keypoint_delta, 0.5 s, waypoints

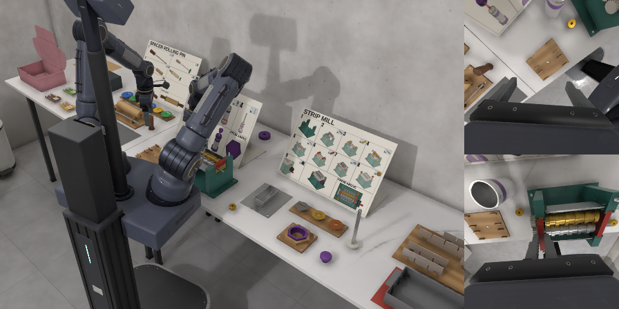R -157 986 1526, -14 98 -16, 74 0 -68, 11. L -359 951 1664, 0 100 0, 4 0 -100, 102. Base. Camera 1148, 0 57 82, 100 0 0

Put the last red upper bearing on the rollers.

R500506500509500492493500507 L500500500 B500500500
